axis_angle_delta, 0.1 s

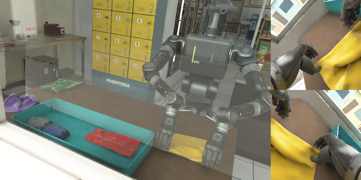R 618 4 833, 2 1 -100, 99 15 2, 40, tips 15 19 124, 21 74 125, 4 74 125, -13 74 122, -28 77 109. L 616 193 831, 3 0 -100, -99 12 -3, 39, tips 15 -20 124, 21 -74 125, 4 -74 126, -12 -75 122, -28 -77 109. Base. Camera 1489 221 1463, -83 -40 -38, -46 88 9

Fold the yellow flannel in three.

right position: -0.1 0.0 0.5; gripper: 4.0; thumb: 0.0 0.0 0.0; index: 0.0 0.0 0.0; middle: 0.0 0.0 0.0; ring: 0.0 0.0 0.0; little: 0.0 0.0 0.0
left position: 0.0 0.0 0.5; gripper: 3.9; thumb: 0.0 -0.1 0.0; index: 0.0 0.0 0.0; middle: 0.0 0.0 0.0; ring: 0.0 0.0 0.0; little: 0.0 0.0 0.0
base: 0.0 0.0 0.0
